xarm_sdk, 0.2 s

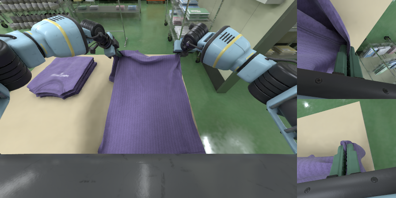R 779 -183 939, 66 6 -75, 3 -100 -5, 5. L 773 179 936, 53 -25 -81, 85 18 50, 3. Base. Head 0 55. Camera 190 0 1288, 57 0 -82, 0 -100 0
right.set_servo_cartesian([778.7, -182.7, 938.7, -176.3, -41.6, -0.5])
right.set_gripper_position(36)
left.set_servo_cartesian([773.0, 179.0, 936.1, 148.5, 17.9, 91.3])
left.set_gripper_position(20)
base.move(0.0, 0.0, 0.0)
head.move(0.0, 55.0)

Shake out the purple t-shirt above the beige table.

right.set_servo_cartesian([792.7, -183.7, 938.7, -176.3, -41.8, -0.7])
right.set_gripper_position(0)
left.set_servo_cartesian([787.8, 179.8, 935.0, 147.2, 16.6, 91.0])
left.set_gripper_position(1)
